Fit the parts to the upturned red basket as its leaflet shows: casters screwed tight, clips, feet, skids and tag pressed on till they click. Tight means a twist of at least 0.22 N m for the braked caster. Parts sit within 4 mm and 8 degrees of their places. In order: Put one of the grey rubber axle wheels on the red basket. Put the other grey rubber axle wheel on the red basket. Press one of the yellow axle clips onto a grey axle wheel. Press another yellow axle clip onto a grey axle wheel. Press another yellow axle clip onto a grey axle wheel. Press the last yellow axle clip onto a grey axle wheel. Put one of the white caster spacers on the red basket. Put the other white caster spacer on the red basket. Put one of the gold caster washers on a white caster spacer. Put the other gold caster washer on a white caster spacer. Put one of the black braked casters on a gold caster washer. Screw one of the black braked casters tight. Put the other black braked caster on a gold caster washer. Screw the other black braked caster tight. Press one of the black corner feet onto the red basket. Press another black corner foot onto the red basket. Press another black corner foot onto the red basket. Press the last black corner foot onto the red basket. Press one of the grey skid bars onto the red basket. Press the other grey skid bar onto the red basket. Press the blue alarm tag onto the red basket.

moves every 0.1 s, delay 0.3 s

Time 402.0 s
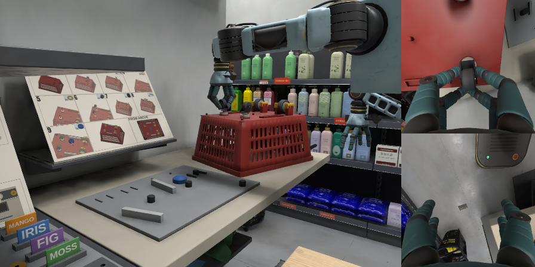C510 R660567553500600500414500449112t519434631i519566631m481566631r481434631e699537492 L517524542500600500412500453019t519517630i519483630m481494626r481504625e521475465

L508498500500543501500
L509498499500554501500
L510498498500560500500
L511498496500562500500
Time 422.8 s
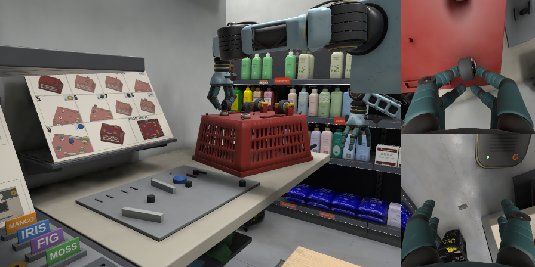C510 R660567553500600500414500449112t519434631i519566631m481566631r481434631e699537492 L518525541500600500410500456021t518518630i519482630m481493626r481507626e521474464

L512498498500562501500t500476488i500536478m500521486r500479486
L511499496500563500500t500474487i500538476m500523484r500477484
L511499494500563500500
L509498492500564500500
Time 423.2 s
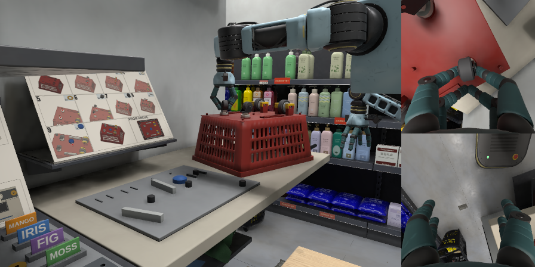C510 R660567553500600500414500449112t519434631i519566631m481566631r481434631e699537492 L520525542500600500401500512020t518518630i519482630m481495625r481505625e521474465

L508498491500564500500
L506499490500564500500
L505499489500563500500
L503499488500563500500
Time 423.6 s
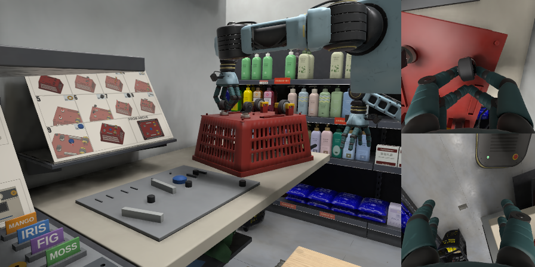C510 R660567553500600500414500449112t519434631i519566631m481566631r481434631e699537492 L524525540500600500437500578020t518518630i519482630m481495625r481505625e521474464

L501499488500563500500
L498499489500564500500
L497499490500564500500
L496499491500559500500
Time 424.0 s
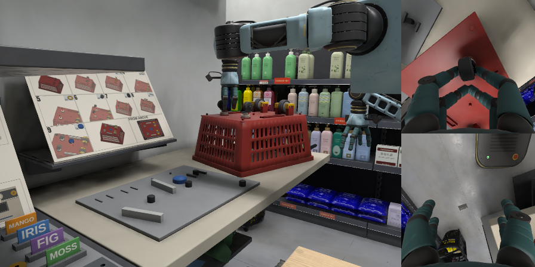C510 R660567553500600500414500449112t519434631i519566631m481566631r481434631e699537492 L525525537500600500510500600020t518518630i519482630m481495625r481505625e519474461

L496499493500549500500
L497498495500533500500t500486495i500521491m500512493r500488493
L499498497500514500500t500501500i500501500m500501500r500501500
L502499499500494500500t500502500i500498500m500498500r500502500
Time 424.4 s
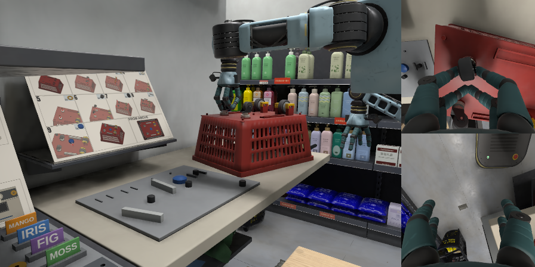C510 R660567553500600500414500449112t519434631i519566631m481566631r481434631e699537492 L523525534500600500575500567020t518517630i519482630m481495625r481505625e517474457

L504499501500474500500t500504500i500496500m500496500r500504500
L506499504501457500500t500510500i500490500m500485502r500514502
L506499507501444500500t500516500i500484500m500478504r500521504
L505500509500436500500t500511501i500489501m500478505r500521505
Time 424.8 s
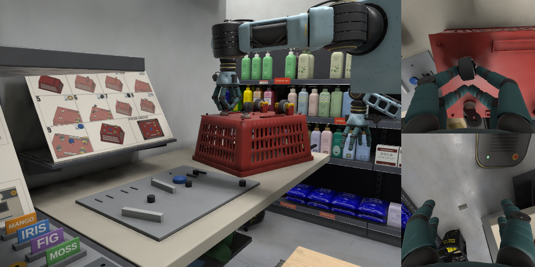C510 R660567553500600500414500449112t519434631i519566631m481566631r481434631e699537492 L523525533500600500583500556024t518520630i519480630m481493626r481508626e517474457

L504500510500433500500m500484504r500516503
L502499510500431500500m500491502
L500499510500431500500m500495500
L497499509500431500500m500497500r500503500e506497510
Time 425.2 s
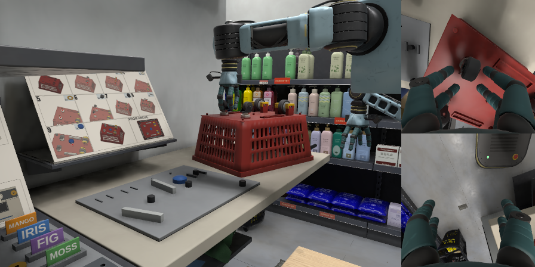C510 R660567553500600500414500449112t519434631i519566631m481566631r481434631e699537492 L525525536500600500530500595050t518534631i519467631m481474630r481527630e518475459

L496500508500431500500
L493499507500431500500
L492499505500432501500
L491499503500432501500
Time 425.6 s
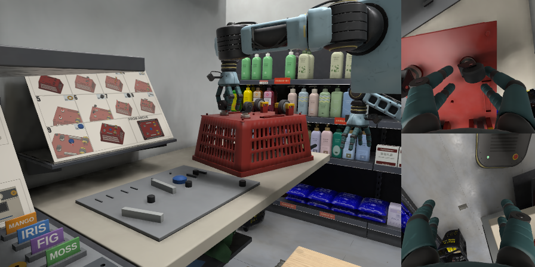C510 R660567553500600500414500449112t519434631i519566631m481566631r481434631e699537492 L524525539500600500449501586051t518534631i519466631m481467631r481533631e520475463

L490499501500431501500
L490499499501435500500t500488500i500512500m500512500r500488500
L491500498501442500500
L494500497500458500500t500488500i500512500m500512500r500488500
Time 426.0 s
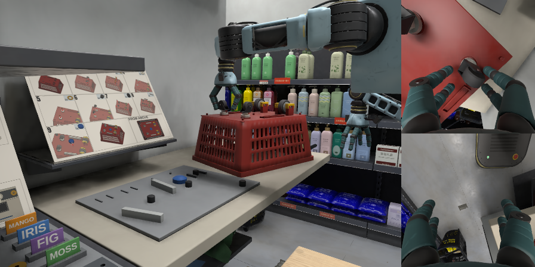C510 R660567553500600500414500449112t519434631i519566631m481566631r481434631e699537492 L521525542500600499402500520051t518534631i519466631m481467631r481534631e521474465

L497500497500476500500t500488500i500513500m500512500r500488500
Lt500497500i500506500m500506500r500494500
Lt500493497i500511496m500510496r500490497
Lt500483492i500526487m500523488r500477489
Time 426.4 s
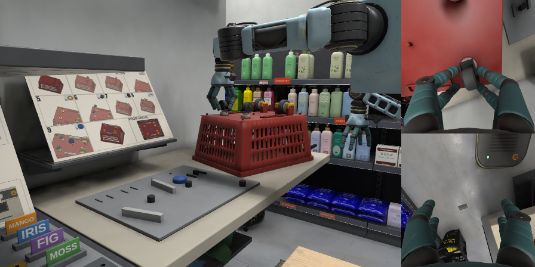C510 R660567553500600500414500449112t519434631i519566631m481566631r481434631e699537492 L518525541500600500410500457028t518522631i519478631m481478631r481523631e521475465

Lt500473485i500539475m500535477r500465477
Lt500475487i500536477m500528482r500472482
L501498499500502500500t500478491i500531484m500516492r500484492
L503498500500513500500t500484495i500523490m500508498r500493497
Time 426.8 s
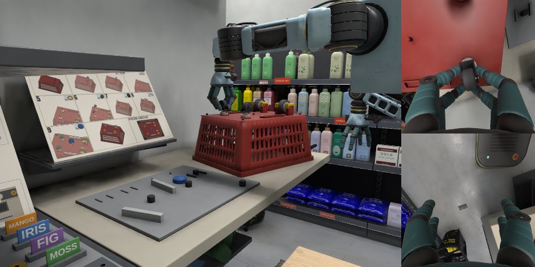C510 R660567553500600500414500449112t519434631i519566631m481566631r481434631e699537492 L518525541500600500412500453021t518519630i519482631m481493626r481507626e521475464

L505498501500526500500t500486496i500521492m500506499r500495499
L508499501500543500500r500494497
L510499500500555500500t500484494i500523490m500508496r500491496
L511499499500563500500t500481492i500528486m500513492r500486492
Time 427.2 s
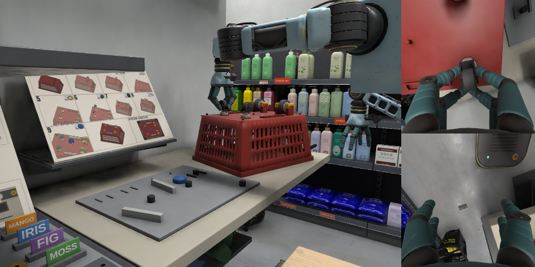C510 R660567553500600500414500449112t519434631i519566631m481566631r481434631e699537492 L518525541500600500408500460021t518519630i519482631m481495626r481506626e521475464

L511499497500564500500t500478490i500532483m500516490r500483490
L510499495500560500500t500475488i500535479m500520487r500479487
L509499494500553500500t500473487i500539476m500522485r500476484
L507499494500545500500t500472486i500540474m500524483r500475483
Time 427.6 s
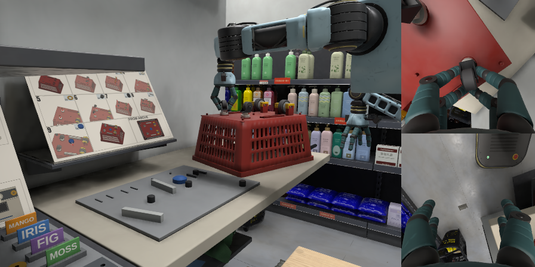C510 R660567553500600500414500449112t519434631i519566631m481566631r481434631e699537492 L521525542500600500403500525021t519518631i519482631m481495626r481506627e521475465

L506499494500538500500t500474487i500537477m500521485r500478485
L504499495500532500500i500538476m500522485r500477484
L504499495500528500500t499471485i500542472m500525481r500474481
L503499495500523500500
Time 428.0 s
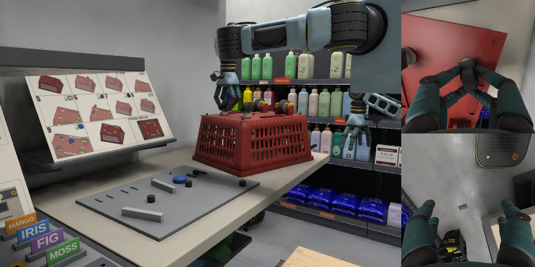C510 R660567553500600500414500449112t519434631i519566631m481566631r481434631e699537492 L524525540500600500436500577020t519518630i519482631m481496626r481505626e521475464

L502499496500520500500
L502499496500518500500
L502499496501515500500
L502499497501511500500
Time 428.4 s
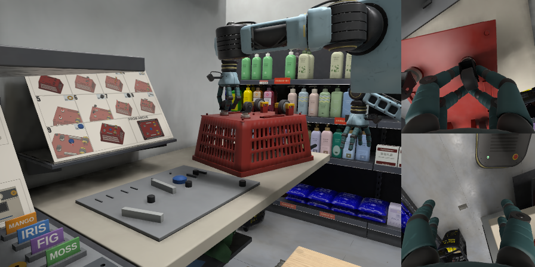C510 R660567553500600500414500449112t519434631i519566631m481566631r481434631e699537492 L525525539500600500463500593020t520518630i519482631m481496626r481505626e520475462

L501499498500508500500
L501499498500506500500
L501499498500505500500
L501499498500504500500i501542472
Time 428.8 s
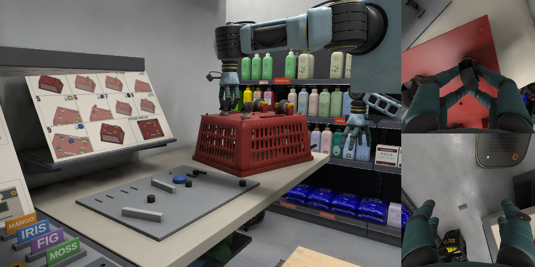C510 R660567553500600500414500449112t519434631i519566631m481566631r481434631e699537492 L525525538500600500478500598020t520518630i519482631m481496626r481505626e519475461

L501499498500504500500i501542472
Li502542472
Li502542472
Li502542472
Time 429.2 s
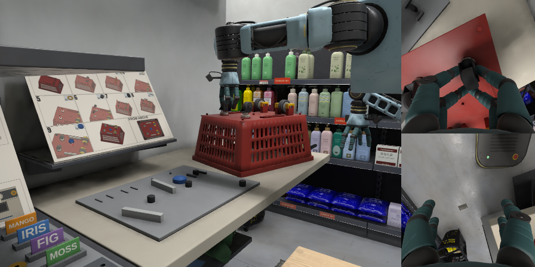C510 R660567553500600500414500449112t519434631i519566631m481566631r481434631e699537492 L525525538500600500482500598020t520518630i519482631m481496626r481505626e519475461

Li502542472
Li502542472
Lt498477490i502534481m500520487r500480487
Lt499492497i501513495m500507496r500493496
Lt500501500i500499500m500499500r500501500
Lt500503500i500497500m500497500r500503500
Lt500504500i500495500m500495500r500504500
Lt499510500i500490500m500484503r500515503
Lt499511500i500491500m500483504r500517504
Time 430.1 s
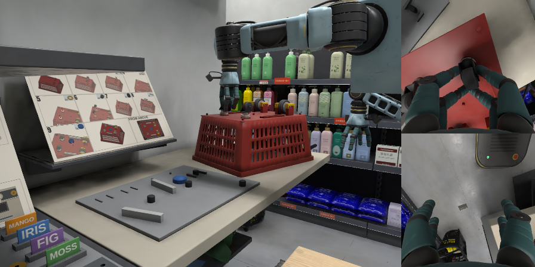C510 R660567553500600500414500449112t519434631i519566631m481566631r481434631e699537492 L525525538500600500484500599023t521520631i519481631m481495626r481507627e519475461

Lt498506500i500495500m500484504r500515503
Lt499500500m500490502r500510502
Lm500494501
L501498499
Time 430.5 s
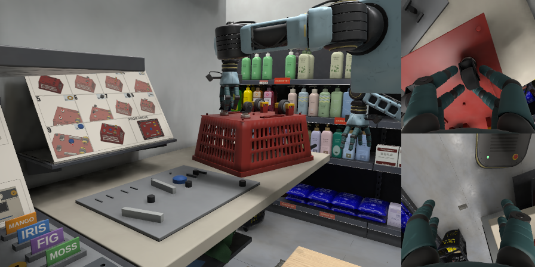C510 R660567553500600500414500449112t519434631i519566631m481566631r481434631e699537492 L525525538500600500485500599040t520529631i519473631m481483628r481517629e519475461

L501493499m500498501
L501487499r500501500
L501481499r500501500
L500476498t500496500i500505500m500504500r500496500
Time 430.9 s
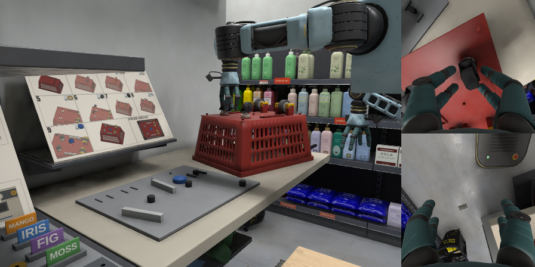C510 R660567553500600500414500449112t519434631i519566631m481566631r481434631e699537492 L525525538500600500485500599042t519529631i519471631m481473630r481527631e519475461

L499475494r500496500
L496477487t500495500
L492483474t500494499i500510498m500511498r500490498
L487490461t499500500i500501500m500501500r500499500
